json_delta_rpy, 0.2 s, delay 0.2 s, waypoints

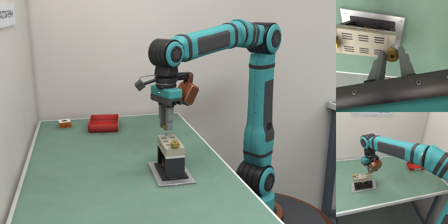R 492 340 998, 0 0 -100, 43 -90 0, 25. Camera 649 1530 1359, -13 -96 -26, -99 14 0

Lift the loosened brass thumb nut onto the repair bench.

{"arm": {"position": {"x": 32.5, "y": -29.2, "z": 14.9}, "rotation": {"roll": -0.1, "pitch": 0.0, "yaw": -45.0}, "grip": 0.00}}
